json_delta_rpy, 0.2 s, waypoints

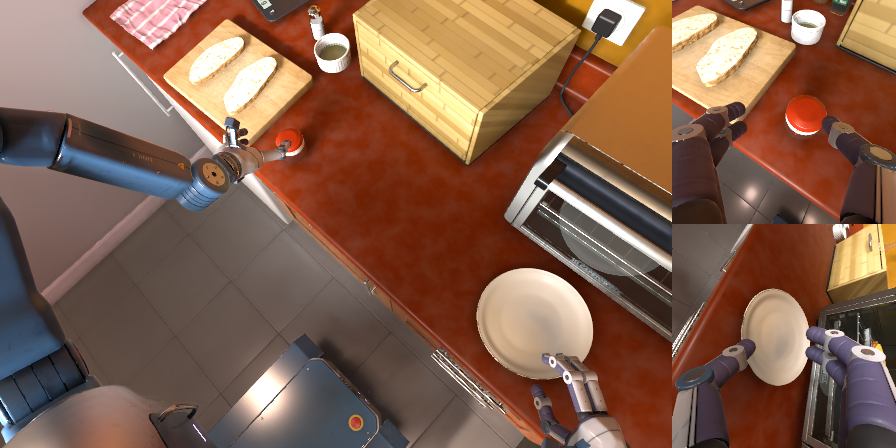R 589 -277 102, 42 69 -58, 61 26 75, 55, tips 0 -40 146, 12 32 147, -12 32 147. L 585 406 97, 67 37 -64, 48 -88 0, 82, tips 0 50 146, 12 -49 147, -12 -49 147. Camera 431 -123 830, 15 35 -92, 69 -71 -15

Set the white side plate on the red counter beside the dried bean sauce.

{"right": {"position": {"x": 6.2, "y": -22.7, "z": -15.7}, "rotation": {"roll": -10.9, "pitch": -3.6, "yaw": 7.6}, "grip": 0.36, "thumb": {"thumb_x": 0.0, "thumb_y": 8.3, "thumb_z": 0.0}, "index": {"index_x": 0.0, "index_y": -1.0, "index_z": 0.0}, "middle": {"middle_x": 0.0, "middle_y": -1.0, "middle_z": 0.0}}, "left": {"position": {"x": -0.2, "y": -0.2, "z": 0.0}, "grip": 0.66, "thumb": {"thumb_x": 0.0, "thumb_y": 0.2, "thumb_z": 0.0}, "index": {"index_x": 0.0, "index_y": -1.2, "index_z": 0.0}, "middle": {"middle_x": 0.0, "middle_y": -0.3, "middle_z": 0.0}}}
